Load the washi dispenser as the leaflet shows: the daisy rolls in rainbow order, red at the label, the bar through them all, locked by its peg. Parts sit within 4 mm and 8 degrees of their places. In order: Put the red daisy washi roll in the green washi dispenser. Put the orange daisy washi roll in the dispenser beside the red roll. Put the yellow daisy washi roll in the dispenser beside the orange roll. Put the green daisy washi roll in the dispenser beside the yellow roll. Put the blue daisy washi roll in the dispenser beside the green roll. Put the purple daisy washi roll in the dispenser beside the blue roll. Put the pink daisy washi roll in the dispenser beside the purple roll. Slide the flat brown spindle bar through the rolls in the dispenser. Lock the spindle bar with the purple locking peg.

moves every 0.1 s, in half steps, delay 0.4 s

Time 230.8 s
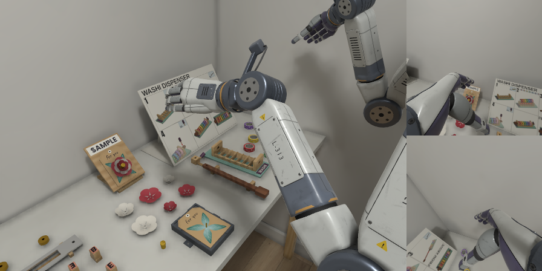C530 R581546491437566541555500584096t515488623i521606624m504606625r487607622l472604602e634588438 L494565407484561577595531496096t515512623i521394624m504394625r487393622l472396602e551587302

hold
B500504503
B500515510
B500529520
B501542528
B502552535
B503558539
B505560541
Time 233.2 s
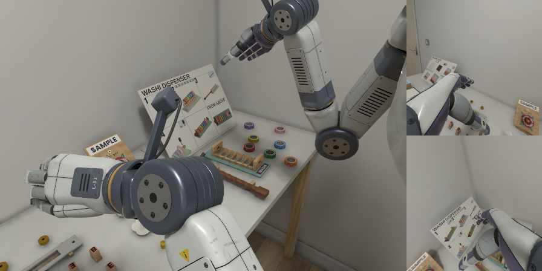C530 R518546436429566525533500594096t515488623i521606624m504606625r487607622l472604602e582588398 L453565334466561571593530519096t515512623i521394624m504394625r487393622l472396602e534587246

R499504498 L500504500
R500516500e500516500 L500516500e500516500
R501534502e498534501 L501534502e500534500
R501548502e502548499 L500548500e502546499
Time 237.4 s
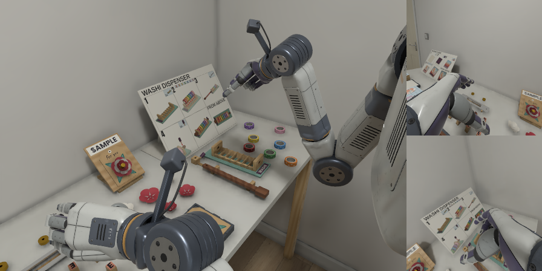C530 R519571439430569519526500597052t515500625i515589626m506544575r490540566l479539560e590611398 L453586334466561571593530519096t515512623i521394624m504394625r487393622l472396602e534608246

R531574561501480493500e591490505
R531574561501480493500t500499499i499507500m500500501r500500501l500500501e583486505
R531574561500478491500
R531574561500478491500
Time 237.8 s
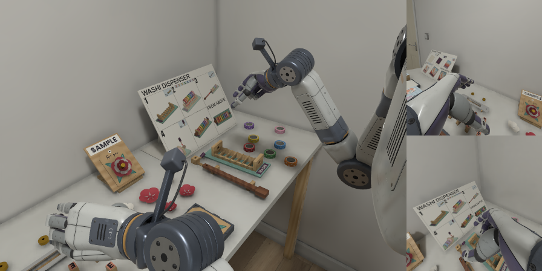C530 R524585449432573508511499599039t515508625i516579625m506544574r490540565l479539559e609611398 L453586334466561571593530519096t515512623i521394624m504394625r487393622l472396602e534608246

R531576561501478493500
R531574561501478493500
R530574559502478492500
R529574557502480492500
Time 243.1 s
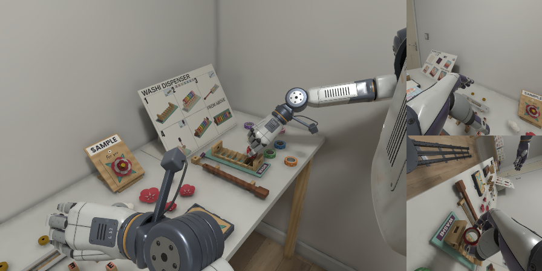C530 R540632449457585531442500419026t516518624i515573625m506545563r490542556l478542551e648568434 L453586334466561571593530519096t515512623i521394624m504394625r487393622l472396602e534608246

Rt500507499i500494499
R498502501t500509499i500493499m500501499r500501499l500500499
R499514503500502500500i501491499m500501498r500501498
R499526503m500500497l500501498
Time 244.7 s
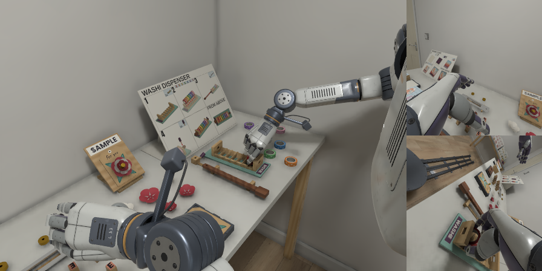C530 R540639449477596517441501419026t515518624i515574626m506544567r490542560l479541554e637570441 L453586334466561571593530519096t515512623i521394624m504394625r487393622l472396602e534608246

Ri500494499l500500501
Rt500507500i500493499m500500499r500500499l500500499
Rt501508499i501492499
R500502500t501504500i501496500m500500499r500500499
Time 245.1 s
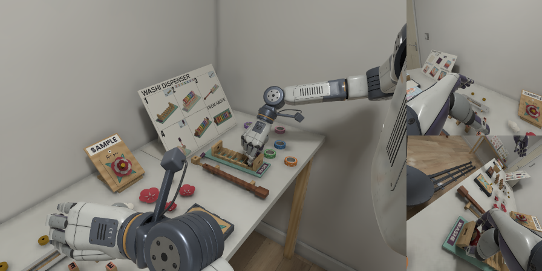C530 R541640449491599508441501419026t515518624i515574625m506544566r490542559l478541553e631571443 L453586334466561571593530519096t515512623i521394624m504394625r487393622l472396602e534608246

Rt500500499i501500500m500500501r500500501l500500501
R503502501t500497500i500502500
R501498502t500495500i500504500
R501490502t500491500i500510500m500500502r500500502l500500502
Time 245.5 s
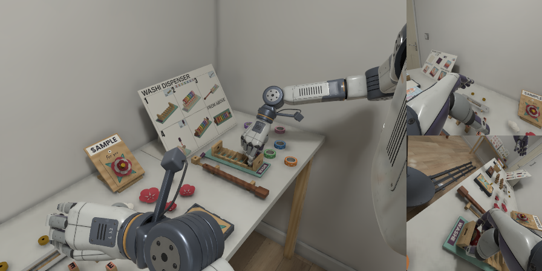C530 R541640449491599508441501419025t515518624i515574625m506544566r490542558l478541553e631571443 L453586334466561571593530519096t515512623i521394624m504394625r487393622l472396602e534608246

R500478500m500499504r500498503l501499503
R505466502495508498500t500495500m500499505r500499505l501499503
R512456505485522497500m500500505r500498503l501499503
R528462510474540494500r500500502
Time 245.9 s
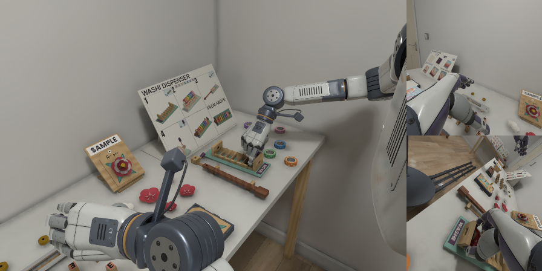C530 R541640449491599508441501419031t515515624i515577626m506544567r490542560l478541554e632571443 L453586334466561571593530519096t515512623i521394624m504394625r487393622l472396602e534608246

R549478514460558490500m500500502r500500502l500500502
R573494521451568486500l500500501
R594500526446570484500
R602506528445568482500
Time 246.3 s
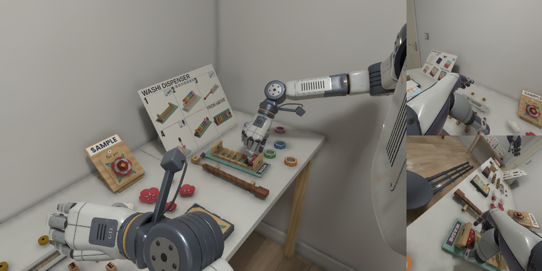C530 R543633449493600502433497426041t515508624i515585626m506543573r490540564l479540558e636565444 L453586334466561571593530519096t515512623i521394624m504394625r487393622l472396602e534608246

R599512526444566481500
R586526524443562479500e534506470
R565544519443556479500
R542550514454542482500
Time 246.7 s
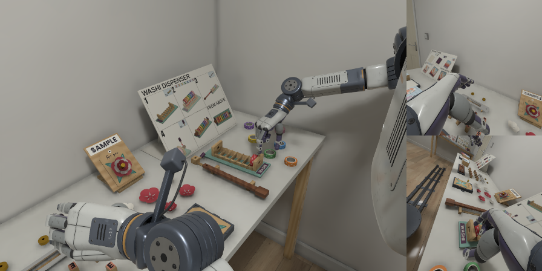C530 R558631452496596471407486466041t515508624i515585626m506543574r490540566l478539559e649562437 L453586334466561571593530519096t515512623i521394624m504394625r487393622l472396602e534608246

R522542506471524489500
R508524502488510495500
hold
hold
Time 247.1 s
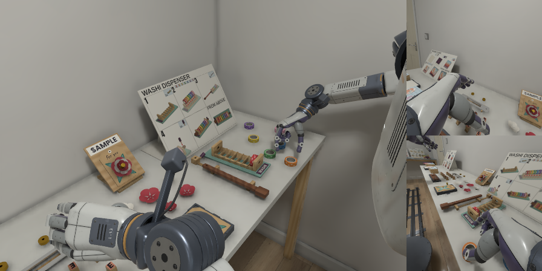C530 R574636455489579439401495511041t515508624i515585626m506543574r490540566l478539559e653565432 L453586334466561571593531519096t515512623i521394624m504394625r487393622l472396602e534608246

hold
R500502500
hold
hold
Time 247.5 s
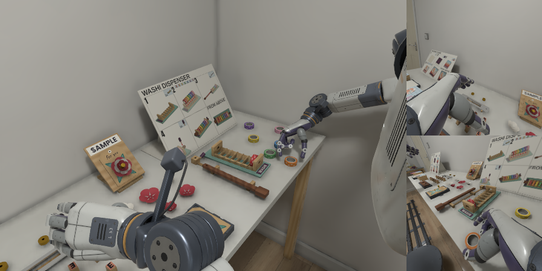C530 R576640456487573433402500519041t515508624i515585626m506543574r490540566l478539559e652567432 L453586334466561571593530519096t515512623i521394624m504394625r487393622l472396602e534608246

R501514502499500498500t500506500i500495500
R501528502
R501532502499498498500
R500524500t500504500i500495500
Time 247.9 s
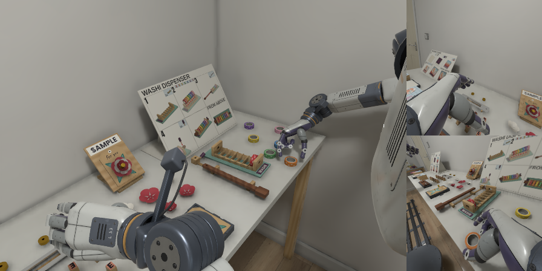C530 R576641456487574433402500518041t515508624i515585626m506543574r490540566l478539559e652567432 L453586334466561571593530519096t515512623i521394624m504394625r487393622l472396602e534608246

R500514500i500495500
Rt500503500i500495500
Rt500503500i500495500
Rt500504500i500495500
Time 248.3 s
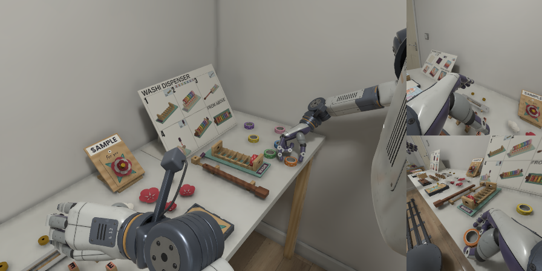C530 R576646456489573433402501518032t515514624i515579626m506543574r490540566l478539559e649571432 L453586334466561571593530519096t515512623i521394624m504394625r487393622l472396602e534608246

Rt500499500i499500500
Rt500503500i500496499
Rt500508499i500492498m500500497r500500497l501500498
hold
Rt500510499i501492499m500500497r500500497l501500497
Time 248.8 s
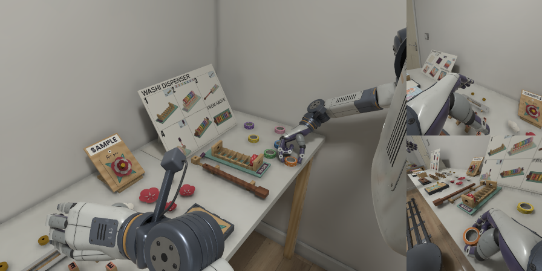C530 R576646456489573433402501518027t515517624i516574626m506543574r490540566l478539559e648571432 L453586334466561571593530519096t515512623i521394624m504394625r487393622l472396602e534608246

R500492500m500500497r500500497
R500480500m500500497r500500497l500500498
R497456499507498505500m500500497l500500498
R492430498518490515500i501491499m500500497r500500497l500500498e535460497
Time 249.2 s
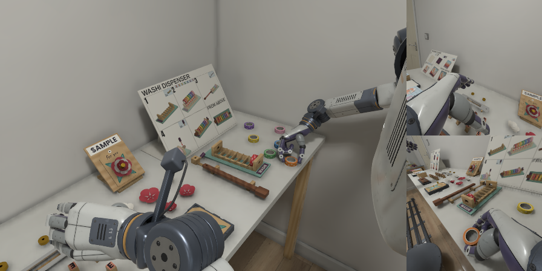C530 R576646456489573433402501518026t515517624i515573625m506543571r490540563l479539557e648571432 L453586334466561571593530519096t515512623i521394624m504394625r487393622l472396602e534608246

R481412494532482528500t500505499i500494499m500500497l500501498
R469408490546474539500t500503499i500496499m500501498r500501499
R456426486557468542500m500501500r500502500
R441450484564466542500t500505500l500500501e511522471
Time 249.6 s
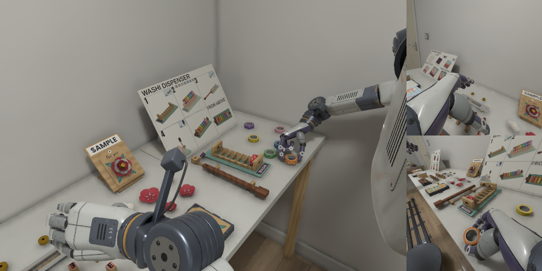C530 R575641456488575435401498517025t515518624i515573625m506543568r490540560l479540555e653567432 L453586334466561571593530519096t515512623i521394624m504394625r487393622l472396602e534608246

R432474485565468540500m500500502e497532479
R428490485569468538500t501506500i501495500e489538481
R427498483570468532500t501507499i501494499m500499500e485538485
R426500481573468529500t501508499i501493499m500500498r499500499l500500499e483536489
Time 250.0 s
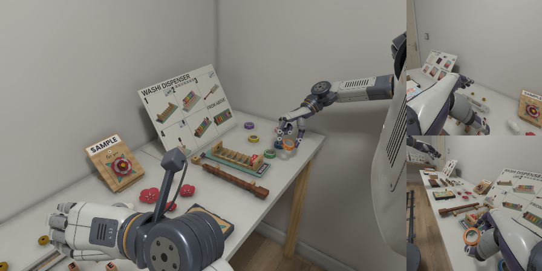C530 R568625455477589460404472492027t515517624i515573625m506544566r490541559l479541553e658567426 L453586334466561571593531519096t515512623i521394624m504394625r487393622l472396602e534608246

R430504481575468525500i501492499r499501498l500501498e482532492
R436510483575470520500t500509499m500501498e483528493
R447524486575472516500i501492499m500501498r500501498l500501498e485524493
R459542488572472511500m500501498
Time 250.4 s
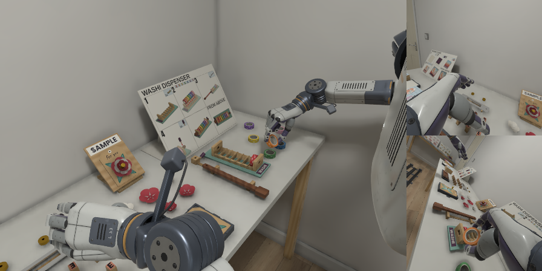C530 R553623453460592496419463456026t515518625i515573625m506544567r490542559l478540554e656573423 L453586334466561571593530519096t515512623i521394624m504394625r487393622l472396602e534608246

R475546491557478508500
R488538495532486505500
R496524497514494501500t500507499i500493499
Rt500504499i500495499m500499501l501500501
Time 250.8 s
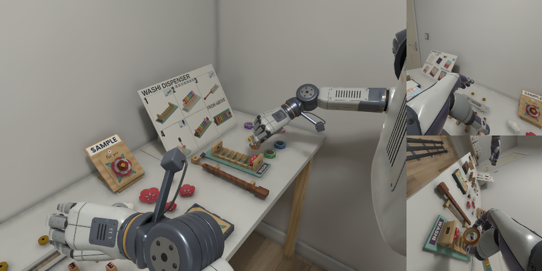C530 R540626452446578532435485426026t515518625i516573625m506545564r490543557l478542552e652579422 L453586334466561571593530519096t515512623i521394624m504394625r487393622l472396602e534608246

R500502500i500496499m500499502r500499502l501499502
Rm500499503
Rm500500503r500499503l501499502
hold
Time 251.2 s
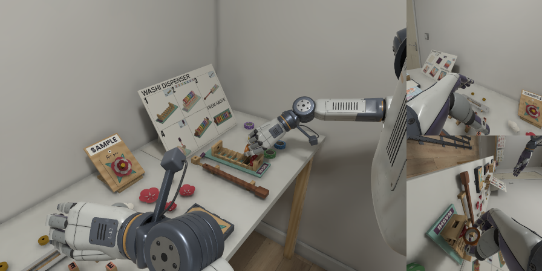C530 R538632451441568543442500419026t515518625i515573625m506545563r490543557l478542551e651581420 L453586334466561571593530519096t515512623i521394624m504394625r487393622l472396602e534608246

Rt500506499i500494499r500500501
R500504500t500508499i501493499m500500499r500501499l500500499
R498516501501502502500i501492499m500500498r500501498l500501498
R498530501t500509499i501491499m500500497r500501497
R500536500l500501498
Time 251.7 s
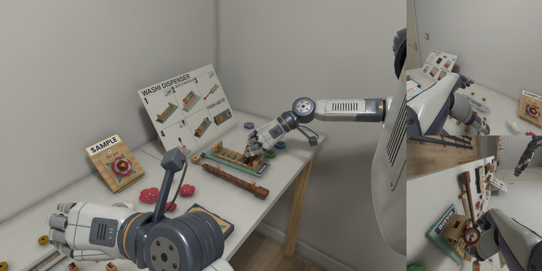C530 R538632451441569542442500419026t515518624i515573625m506544567r490541560l479540554e651581420 L453586334466561571593530519096t515512623i521394624m504394625r487393622l472396602e534608246

R499532498501500502500m500501498
R500524500
R500514500t500507499i501493499
R500508500t500504500i501496500m500499501l500500501
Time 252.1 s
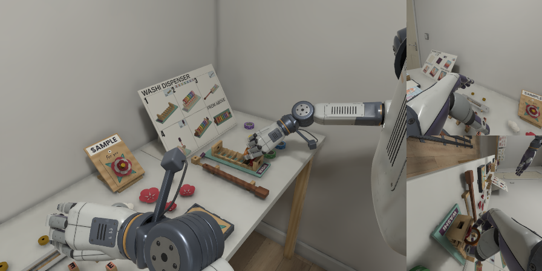C530 R537637451441568543441500419026t515518624i515573625m506544564r490543557l478541552e650584418 L453586334466561571593530519096t515512623i521394624m504394625r487393622l472396602e534608246

Rm500499502r500499502l501499502
Rm500499503
Rm500499503r500499503l501499502
hold
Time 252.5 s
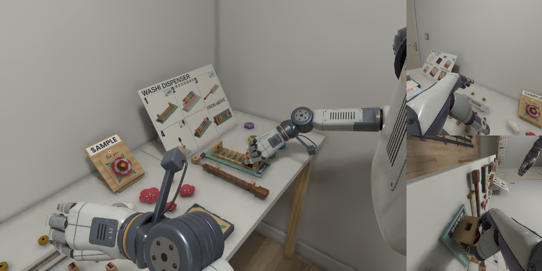C530 R537641451440567543441500419027t515518624i515573625m506545563r490543557l478542551e649586417 L453586334466561571593531519096t515512623i521394624m504394625r487393622l472396602e534608246

Rt500502500i500498500m500500501r500500501
R501502502t500500499i500499500m500501498r500500499l500500499
Rt500498500i500502500
R502498504t500496500i500504500
R501490502t500490500i500512499m500499502r500500501l500500501
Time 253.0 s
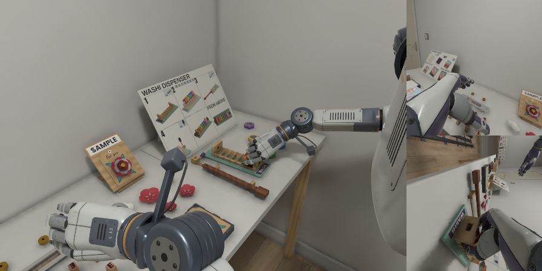C530 R537641451440567543441500419026t515517625i516574626m506544567r490541560l479540554e649586417 L453586334466561571593530519096t515512623i521394624m504394625r487393622l472396602e534608246

R502480499t500493500m500499505r500498503
R502474504490506499500i500507500m500499507
R502470512476516497500m500500506r500498503l500500502
R502474529455528497500m500500504r500500502
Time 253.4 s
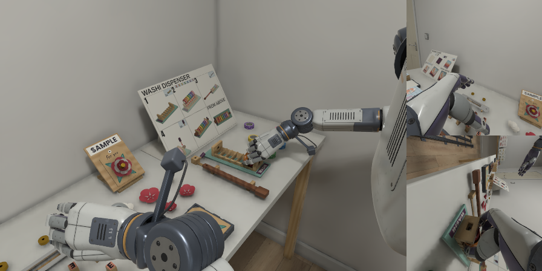C530 R538640452440567544441500419033t515513624i515578626m506544565r490541559l478540553e649586417 L453586334466561571593530519096t515512623i521394624m504394625r487393622l472396602e534608246

R506484545436540496500r500500502
R511492567425550496500m500500501r500500502l500500502e480494527
R516496583421554493500r500500502e476490536
R517498593423552492500e470486541
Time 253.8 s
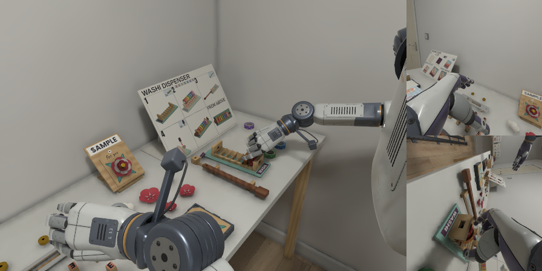C530 R538635454445575538433489426041t515508624i515586626m506543573r490539563l478540555e650584419 L453586334466561571593530519096t515512623i521394624m504394625r487393622l472396602e534608246

R518500600422554490500r500501502l501499503
R521500600422554490500
R522500602423554488500
R522502598423554488500
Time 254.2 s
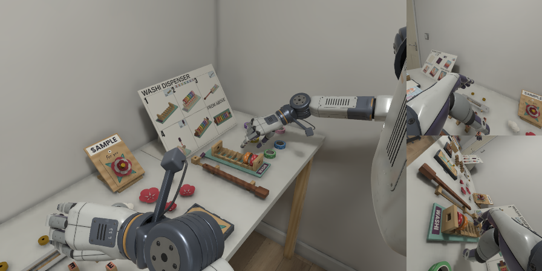C530 R542635468458590510413463468041t515508624i515586626m506543574r490539565l478540557e645582426 L453586334466561571593530519096t515512623i521394624m504394625r487393622l472396602e534608246

R519504590423556485500
R518512575427554483500
R514522559431552483500
R509530538448542488500
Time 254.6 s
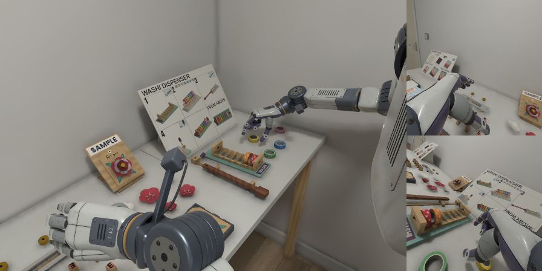C530 R546635486462589475408467522041t515508624i515586626m506543574r490540566l479539560e635579435 L453586334466561571593531519096t515512623i521394624m504394625r487393622l472396602e534608246

R506528519468526492500
R503520505486510496500
hold
hold
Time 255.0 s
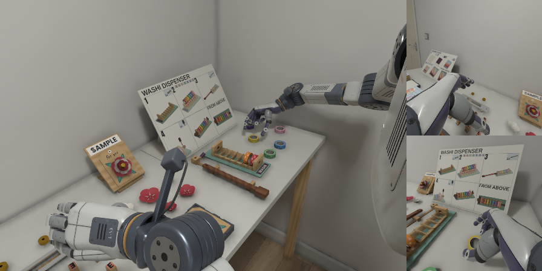C530 R549638498457575450421495561041t515508624i515586626m506543574r490540566l479539560e625577441 L453586334466561571593530519096t515512623i521394624m504394625r487393622l472396602e534608246

hold
R501516502501500497500t500505500i499497499
R499530503
R498536501i500496500
